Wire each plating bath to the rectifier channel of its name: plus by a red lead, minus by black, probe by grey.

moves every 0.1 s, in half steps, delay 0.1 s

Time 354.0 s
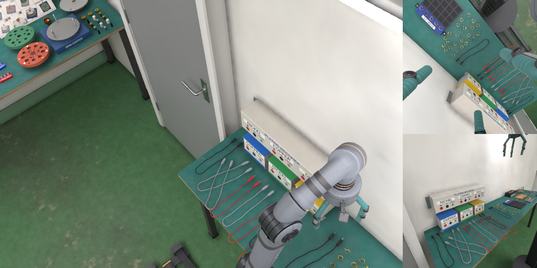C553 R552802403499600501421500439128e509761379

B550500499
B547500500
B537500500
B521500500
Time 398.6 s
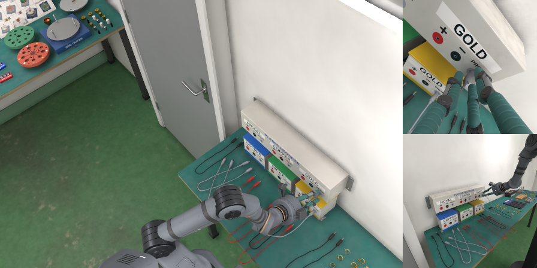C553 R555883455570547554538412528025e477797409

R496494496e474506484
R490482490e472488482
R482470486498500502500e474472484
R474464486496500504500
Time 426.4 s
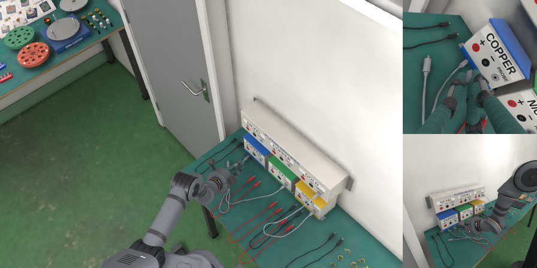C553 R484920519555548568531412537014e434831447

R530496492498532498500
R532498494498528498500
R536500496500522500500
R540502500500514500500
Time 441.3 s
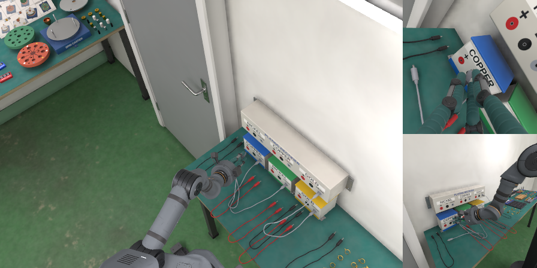C553 R488905521549548573527412539015e437816442

R518440490500534500500
R524436490500532500500
R530434490498530500500
R534444496498520498500
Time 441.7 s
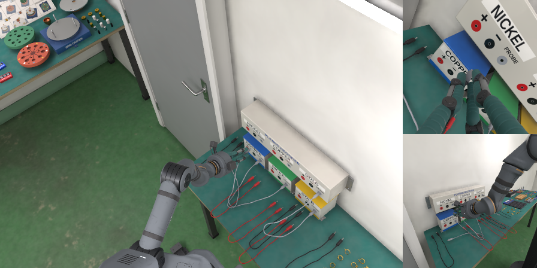C553 R492891519565548559536412532015e431805444

R536458504500512500500
R532476508
R524488510
R514498506
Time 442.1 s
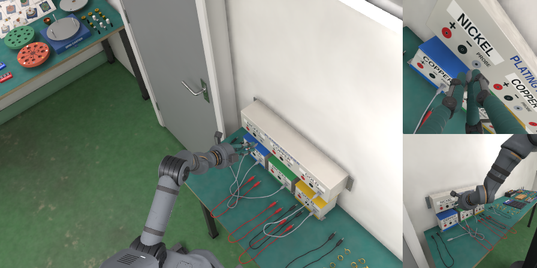C553 R498884519570549553539413529015e433802445

hold
hold
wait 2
R500500502
R502500504
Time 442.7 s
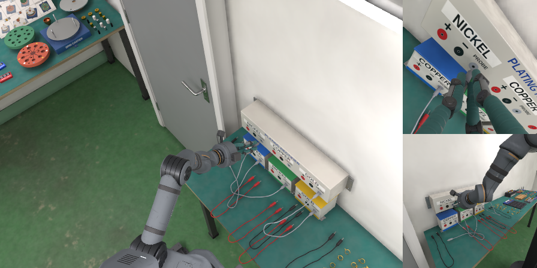C553 R500883520570548553539412529015e434802446

R506500506
R508500508
R508500508
R510500506502500498500
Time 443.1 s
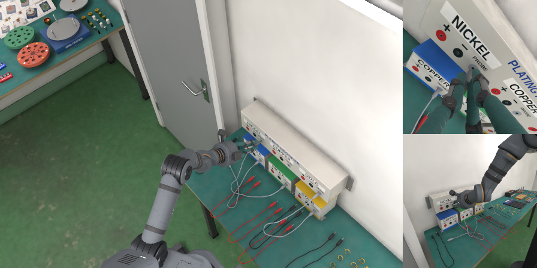C553 R501884521570548553539412529015e435803447

R510498504
R512498504
R516496506502502498500
R518496508
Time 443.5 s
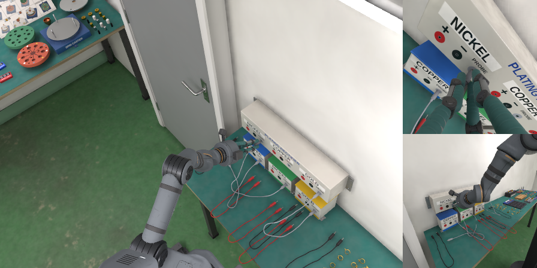C553 R502884522570548553538412529014e436803447

R520496508502502496500
R524494510
R528494510504502496500
R530494512
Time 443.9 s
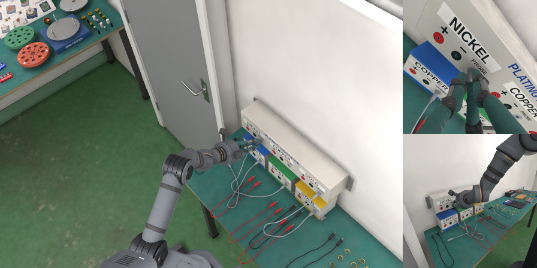C553 R503884523570548553538412528014e436804448

R530494510504502494500
R534492512
R536492514504502494500
R506504504500500500500
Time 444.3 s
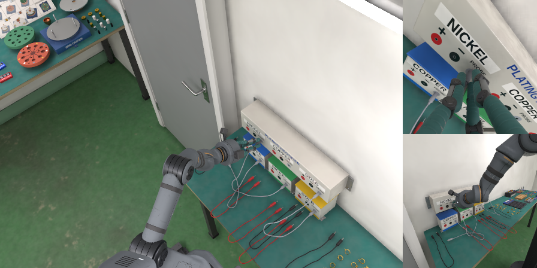C553 R503883523570547553538412528015e437804448

hold
R506504504
hold
hold
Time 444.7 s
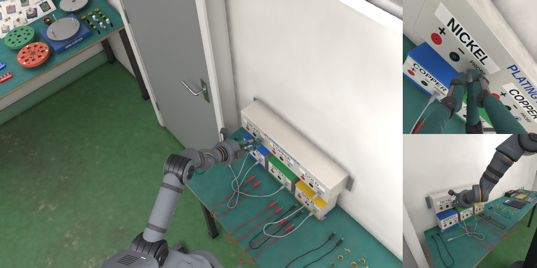C553 R503883523570547553538412528015e436804448

hold
R504504502
R502504500
hold
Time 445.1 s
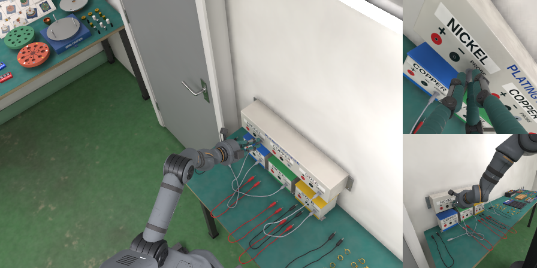C553 R503883523570547553538412528015e436804448

hold
hold
R500504500
hold
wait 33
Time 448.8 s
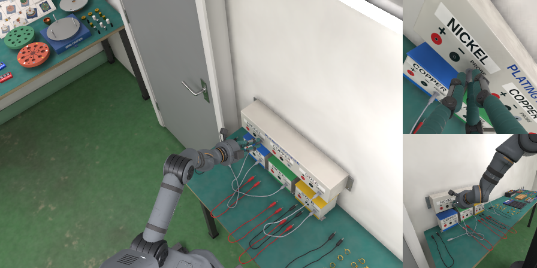C553 R503884523571546553537411528015e436804448

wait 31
R500504500500500502510
hold
hold
hold
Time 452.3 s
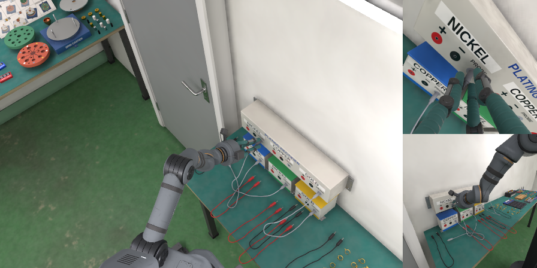C553 R503884523570547553538412528025e436804448

R494492498498500500500
R486478492
R472472486
R454476484
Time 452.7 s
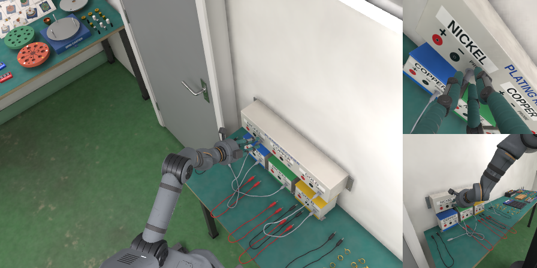C553 R500880521570548553538412528025e434800446

R442494489500494500500
R436516495500482500500
R440528499500472500500
R452532498500468500500
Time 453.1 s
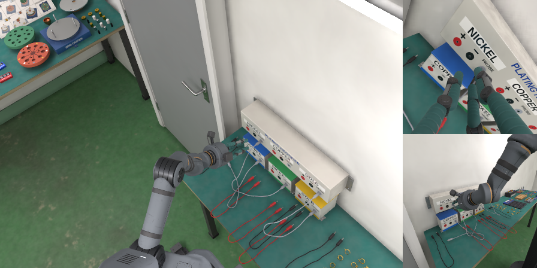C553 R487882520563547561534412533025e429800441

R464536500500466500500
R470536500500464500500
R474534500500464502500
R478534500500464502500
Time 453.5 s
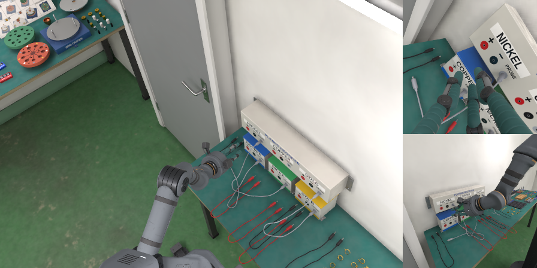C553 R480889519548547574526412540025e432803436

R480534502500464500500
R480532502500464500500
R482532502500464500500
R482534500500464502500
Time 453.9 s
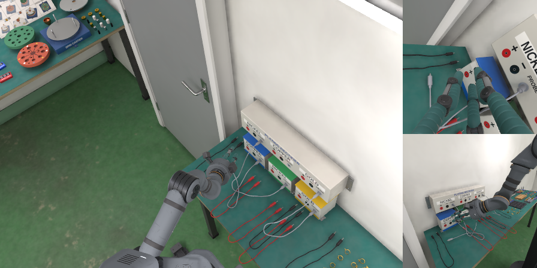C553 R475897520523547585513412546025e443810433

R484534500500464502500
R482536502500462500500
R480540502500462500500
R480542502502464500500
